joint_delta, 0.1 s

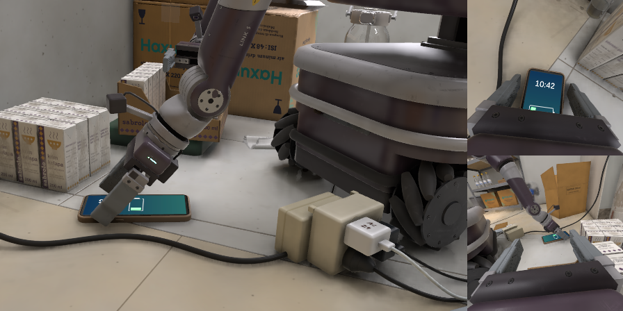R joints 62 64 81 10 -121 -99 -160, 338 -313 181, 51 86 -7, 86 -51 4, 94. L joints -33 104 -14 70 25 -20 166, 566 -99 21, 60 -22 -77, -34 -94 0, 94. Torso joints 82. Camera 725 577 348, -46 -82 -34, -88 46 6

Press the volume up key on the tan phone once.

L499495501508497496504500
